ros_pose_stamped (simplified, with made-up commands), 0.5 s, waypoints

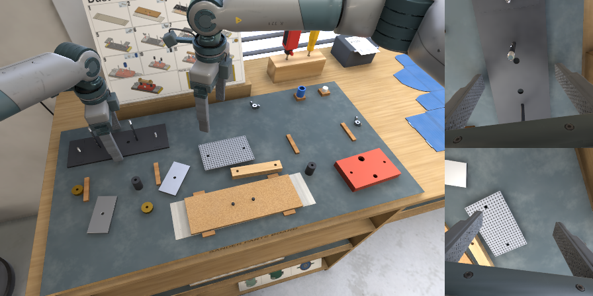R 655 15 135, 0 0 -100, 83 -56 0, 110. L 706 287 38, 0 0 -100, 100 1 0, 110. Base. Camera 161 124 632, 59 -16 -79, -26 -96 0
right_pose: {position: {x: 0.6549, y: 0.0149, z: 0.1345}, orientation: {x: 0.883, y: 0.469, z: 0.000, w: 0.002}}
right_gripper: {position: 0.1100}
left_pose: {position: {x: 0.7061, y: 0.2872, z: 0.0381}, orientation: {x: -0.704, y: -0.710, z: 0.000, w: 0.001}}
left_gripper: {position: 0.1100}
base: {forward: 0.0000, left: 0.0000, turn_left: 0.000}

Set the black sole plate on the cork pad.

right_pose: {position: {x: 0.6540, y: 0.0152, z: 0.1338}, orientation: {x: 0.883, y: 0.469, z: 0.000, w: 0.002}}
left_pose: {position: {x: 0.7060, y: 0.2878, z: 0.0516}, orientation: {x: -0.704, y: -0.710, z: -0.001, w: -0.003}}
base: {forward: 0.0000, left: 0.0001, turn_left: 0.000}
